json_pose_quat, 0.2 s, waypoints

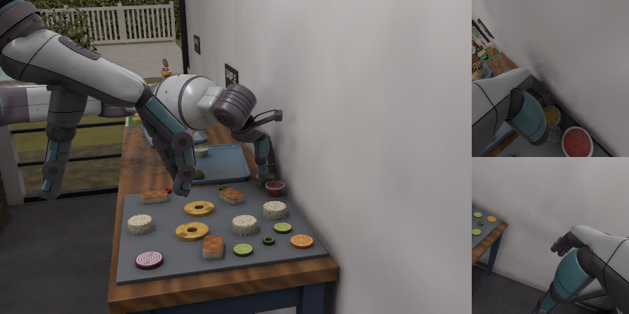R 582 -329 312, 1 0 -100, 100 0 1, 119, tips 21 -14 152, 30 130 154, 6 130 155. L 848 335 44, 16 -4 -99, -26 -97 0, 44, tips 22 -26 154, 34 -90 154, 9 -91 155. Camera 679 -805 496, 7 94 -33, 100 -9 -3
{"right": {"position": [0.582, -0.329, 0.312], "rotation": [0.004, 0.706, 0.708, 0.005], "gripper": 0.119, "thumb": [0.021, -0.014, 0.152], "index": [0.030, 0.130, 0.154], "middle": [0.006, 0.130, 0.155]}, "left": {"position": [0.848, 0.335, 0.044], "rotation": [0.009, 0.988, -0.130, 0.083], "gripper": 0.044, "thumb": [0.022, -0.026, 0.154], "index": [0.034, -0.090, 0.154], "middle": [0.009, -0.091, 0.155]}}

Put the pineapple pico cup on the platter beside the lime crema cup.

{"left": {"gripper": 0.043, "thumb": [0.022, -0.025, 0.154], "index": [0.034, -0.085, 0.154], "middle": [0.009, -0.093, 0.155]}}
